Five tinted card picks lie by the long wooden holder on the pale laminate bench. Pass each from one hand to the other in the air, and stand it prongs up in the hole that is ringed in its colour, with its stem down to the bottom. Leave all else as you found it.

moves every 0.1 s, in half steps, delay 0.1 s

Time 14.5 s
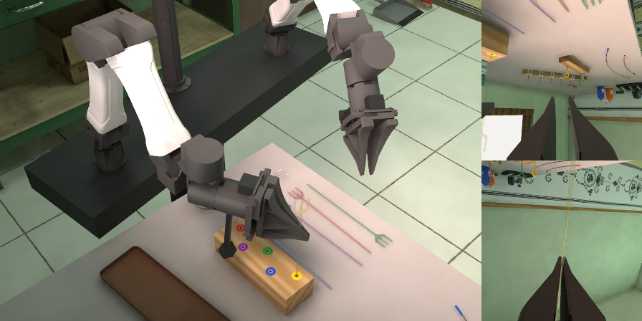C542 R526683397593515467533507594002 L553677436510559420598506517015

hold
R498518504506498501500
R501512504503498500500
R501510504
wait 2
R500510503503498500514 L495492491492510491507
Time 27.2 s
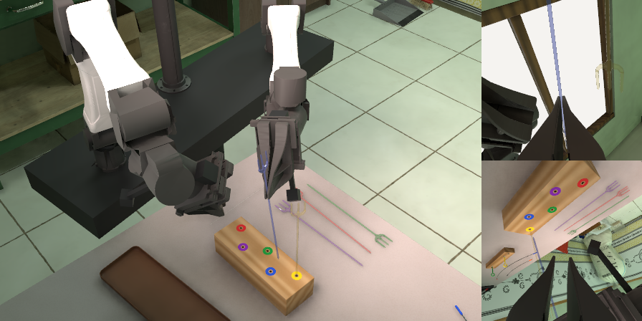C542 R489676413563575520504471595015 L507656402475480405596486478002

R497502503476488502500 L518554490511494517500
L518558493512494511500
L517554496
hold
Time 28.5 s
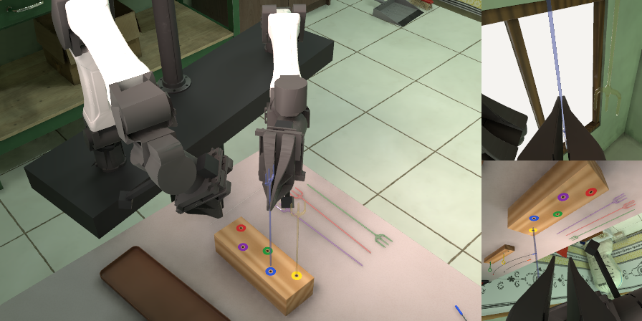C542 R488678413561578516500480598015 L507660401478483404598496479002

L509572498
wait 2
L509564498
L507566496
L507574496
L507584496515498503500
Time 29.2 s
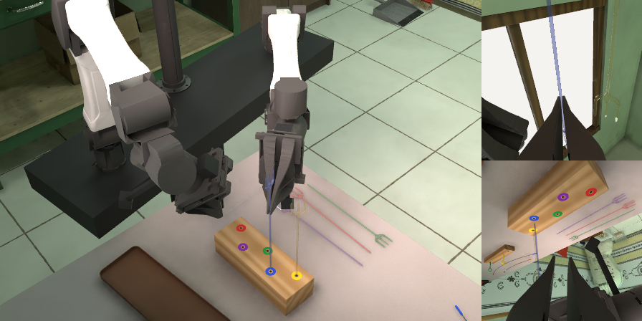C542 R488678413561578516500480598015 L507662401478484404598496479002

L509590495
L509590495515498503500
L509578495510498502500
L509570495507498502500
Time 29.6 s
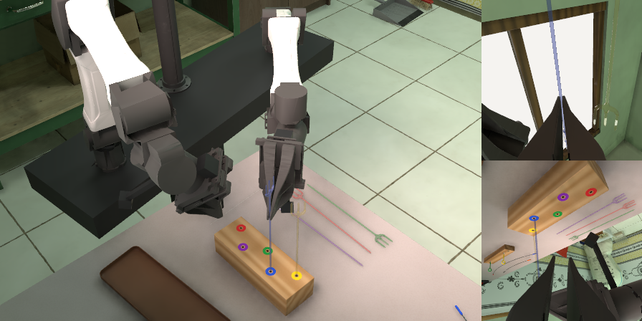C542 R488678413561578516500480598015 L507666401478486403598496479002

L509566498504498502500
L509558498
L509548498504498502500
hold
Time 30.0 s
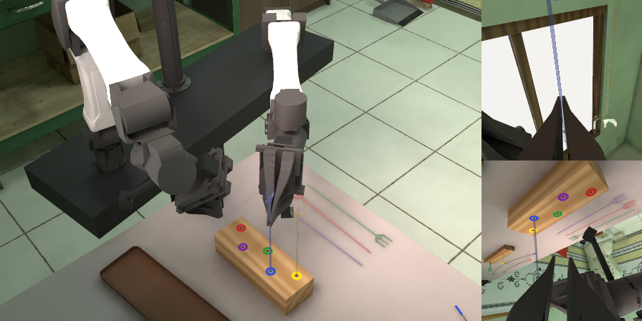C542 R488678413561578516500480598015 L507669400478486403598496479002

hold
L508550501
L508558501
L508568501
L510580502504498505500
L511586504
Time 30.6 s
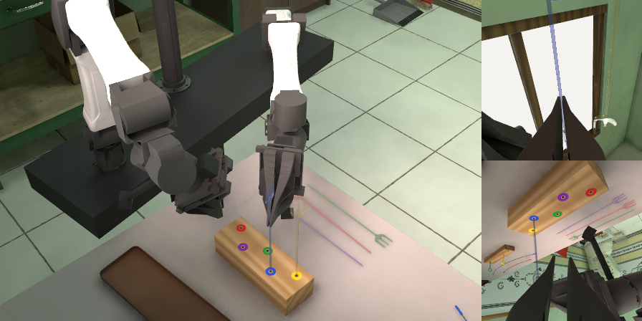C542 R488678413561578516500480598015 L507669400478485404598496479002

L515590506
L515586506507498505500
L514576504
hold
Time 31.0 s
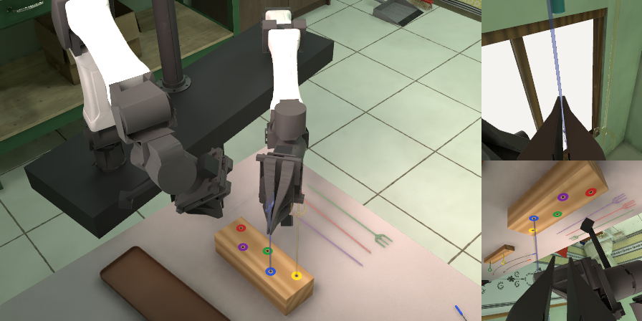C542 R488678413561578516500480598015 L507675401478485404598496479002

hold
L511548501505498503500
L508536501504498502500
L507534499
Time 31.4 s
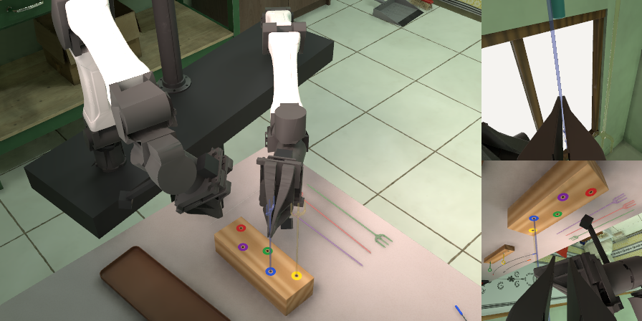C542 R488678413561578516500480598015 L507676401478484404598497479002

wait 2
R498494501493500501507 L507534499504498502513
R498492501494504499500
R500492503
R501490504 L507526502
R502490506497504500500 L507490515496500501500
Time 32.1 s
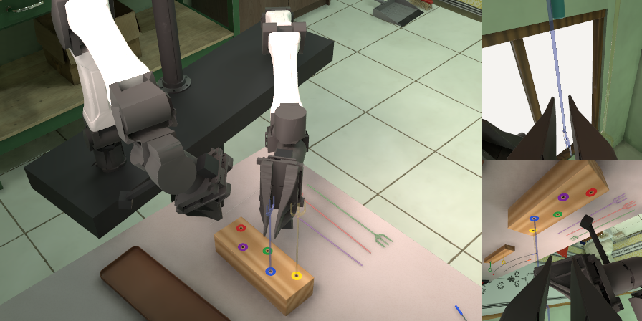C542 R488678413561578516500480598022 L507676401478484404598497479015

R502490506497504500500 L510452531488502502500
R502490506 L517452548494500502500
R501488504497506500500 L524440560499496506500
R501488504 L527424563505490506500
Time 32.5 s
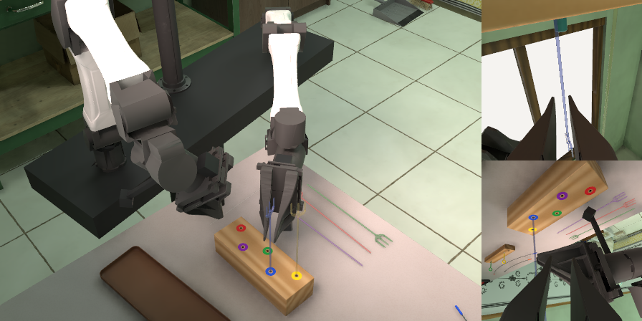C542 R488678413561577515501480598022 L507683404478489403598498478015

R501488507 L527426561513482510500
R501488507494504499500 L531448562523474512500
R501490507494504499500 L540482563534468513500
R501492507 L552522569546464514500
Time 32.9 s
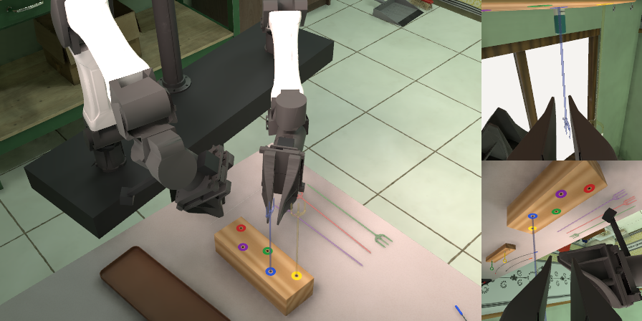C542 R489677414562577515502480598022 L510678413482495402598501482015

R501492504496506498500 L567548574554460515500
R501492504 L571560582560460515500
R501492504 L570558587560460515500
L569546588558460514500
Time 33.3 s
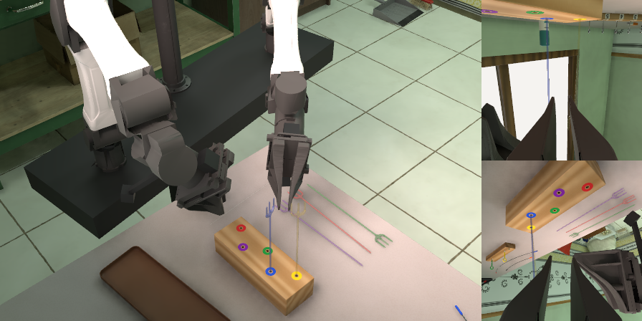C542 R489677414562577514503480598022 L515682421495514401600508496015

R504490505496504498500 L567534590556460513500
L564514582550460513500
R502490506496506498500 L560500575546462514500
L560504578546462514500
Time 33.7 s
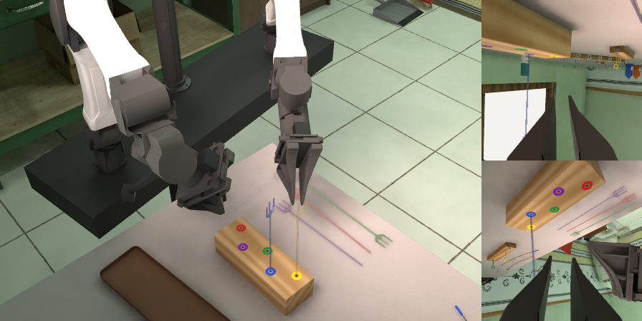C542 R489676415563577513504480598022 L522688430508537407598512513015

R501490507 L558510579548462514500
L555526579550462513500
R502492506496504498500 L550542581551464512500
R502492506 L548548585554464512500
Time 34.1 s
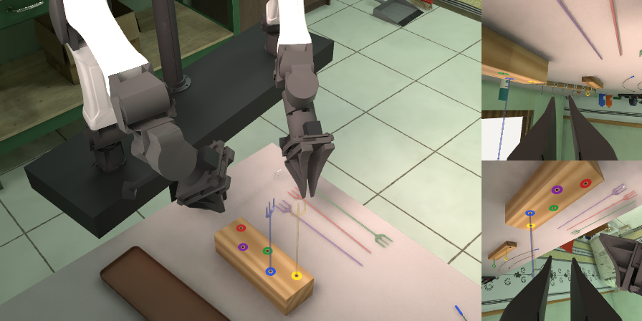C542 R489676415564576512505480598022 L528694440517557420595512529015

R499492506497506500500 L547554591557464512500
R501490507 L551558595560462512500
L552566597561460511500
L551576598563460513500
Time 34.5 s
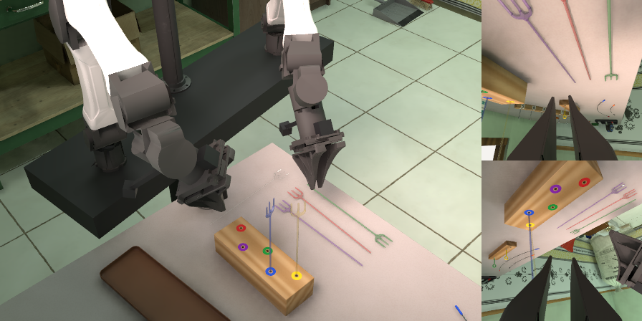C542 R489676416564576512506479598022 L533697448523572435590510543015

R502492506496504498500 L543580592561462511500
L535570570553466510500
R501494507496506498500 L527554542540472508500
L521542525529478504500
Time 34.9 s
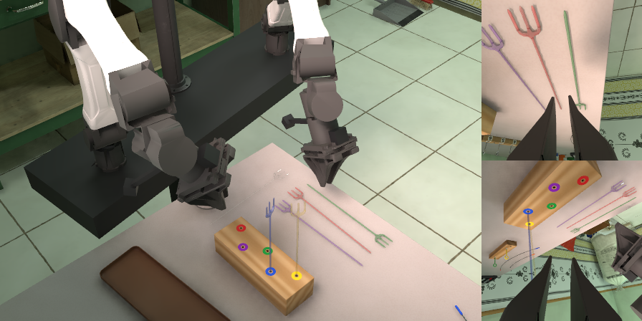C542 R490676416564576511507479598022 L538704457527586457582503557015

L517534517
R501492504 L514536520
L512542521
L513540518
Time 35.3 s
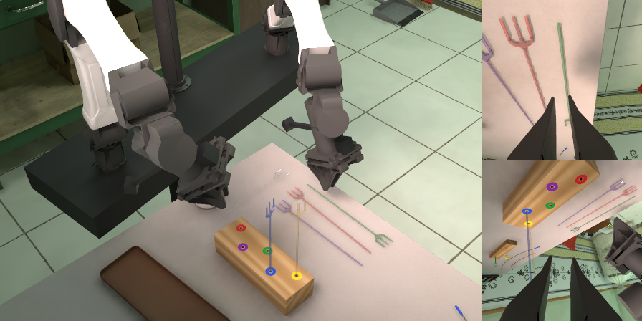C542 R490675417565575511508479597022 L540707458527590466578500562015

R500496503
hold
hold
L506542508504494502500
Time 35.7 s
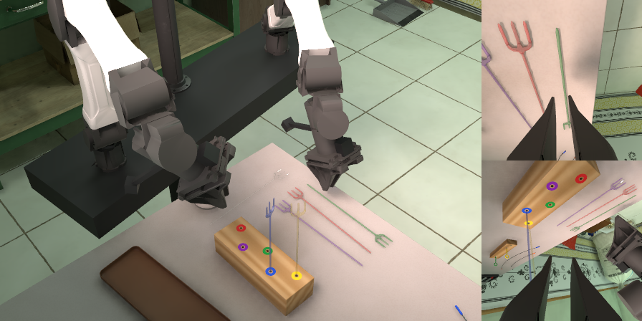C542 R490675417565575511509479597022 L540708459527591467578499562015

L504552505502496506500
L502564506
L504572507
L504578507505496506500
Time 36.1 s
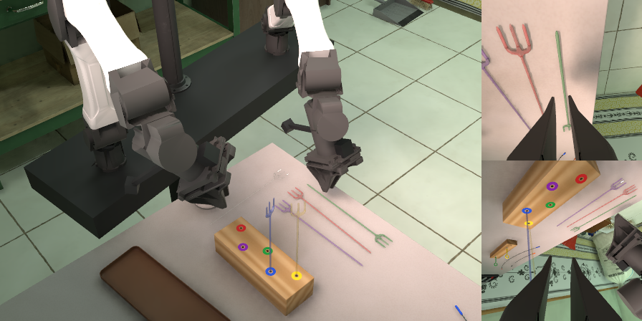C542 R490675417565575510509479597022 L539710459527591467578499563015

L505578509
L504572507
L503564510507496505500
L503554510
